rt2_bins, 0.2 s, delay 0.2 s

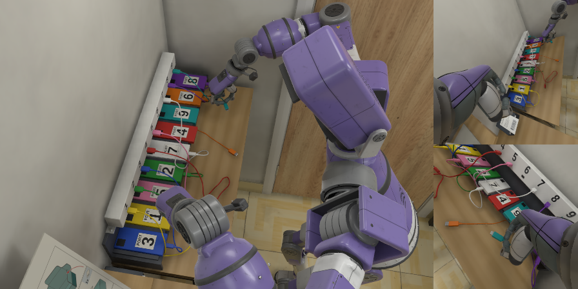R 398 -368 958, -15 -2 -99, 91 40 -14, 0, tips 18 38 106, 20 53 108, 7 45 64, -10 43 57. L 391 233 1265, 0 0 -100, -71 70 0, 5, tips 17 -32 106, 18 -62 108, 6 -43 74, -10 -41 66. Base. Camera 256 595 2078, 10 -57 -82, -98 -17 0

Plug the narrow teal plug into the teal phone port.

0 137 131 130 126 121 82 255 128 128 128 128 128 128 128 128 128 128 128 128 128 128 128 128 128 128 242 128 128 128 128 128 128 128 128 128 128 128 128 128 128 128
